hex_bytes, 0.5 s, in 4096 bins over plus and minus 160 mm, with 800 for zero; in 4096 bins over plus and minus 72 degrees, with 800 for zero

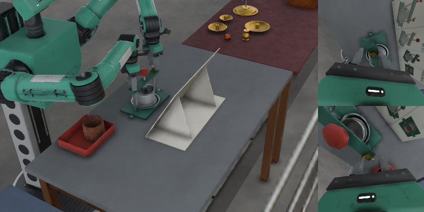R -166 1047 1588, -1 100 -1, 38 -1 -93, 45. L -73 1049 1755, 0 100 0, 49 0 -87, 46. Camera 1212, -3 59 81, 100 5 0

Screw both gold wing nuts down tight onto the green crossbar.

83279288E8077FE6469577D08758917FD7F964C940
